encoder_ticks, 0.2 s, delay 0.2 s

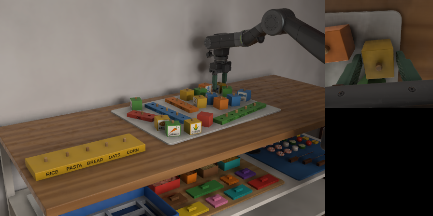R joints -6 78 24 0 78 0, 817 15 40, 0 0 -100, 10 -99 0, 56. Torso joints 531. Base. Camera -506 1238 541, 79 -52 -33, -55 -83 1
1979,2937,2317,2048,2939,2050,56,531,0,0,2048

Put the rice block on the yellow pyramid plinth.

1979,2939,2314,2048,2941,2050,16,531,0,0,2048
